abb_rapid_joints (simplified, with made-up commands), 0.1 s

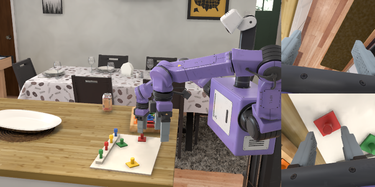R joints 132 73 37 119 -60 -88 94, 428 -333 75, 0 0 -100, 48 88 0, 46. L joints 170 28 22 108 -4 -89 55, 441 226 304, 0 0 -100, 0 100 0, 94. Torso joints 827. Base. Camera 659 1235 757, -13 -95 -29, -99 13 2
T_ROB_R: MoveAbsJ [132.5,72.6,36.6,119.0,-59.8,-87.8,94.3], v10, fine, tool0;
T_ROB_R: g_MoveTo 46.3;
T_ROB_L: MoveAbsJ [169.5,27.6,22.4,107.8,-4.3,-89.1,54.9], v10, fine, tool0;
T_ROB_L: g_MoveTo 94.0;
Set_torso [827.2];
Set_base [0.0,0.0,0.0];

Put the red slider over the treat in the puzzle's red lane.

T_ROB_R: MoveAbsJ [129.9,71.8,36.1,118.3,-62.5,-84.4,93.2], v150, fine, tool0;
T_ROB_R: g_MoveTo 39.3;
Set_base [-0.1,0.0,0.0];
